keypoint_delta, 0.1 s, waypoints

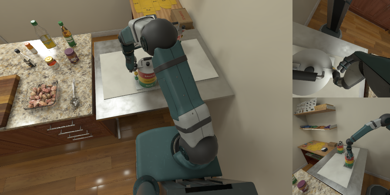R -76 691 608, 16 80 58, -22 60 -77, 26, tips 15 27 124, 24 67 125, 6 67 125. Base. Head -4 62. Camera 934, 0 88 47, 100 0 0

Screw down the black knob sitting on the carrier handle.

R536500500420503500451497505t500502500i500498500m500498500 B500500500 E504496
